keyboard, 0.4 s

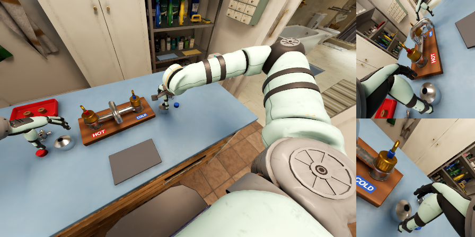R -34 394 399, 0 100 0, -39 0 92, 71, tips 13 -3 105, 20 81 105, 5 81 105. L -391 393 197, 0 100 0, -37 0 -93, 72, tips 13 3 105, 20 -81 105, 5 -82 105. Base. Camera 466, 7 79 61, 100 -8 0

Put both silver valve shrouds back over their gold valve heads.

R> a1 f11 w1 x5 thumb 0 3 0 index 0 -3 0 middle 0 -4 0 L> a1 f12 x6 thumb 0 -3 -1 index 0 4 0 middle 1 4 0
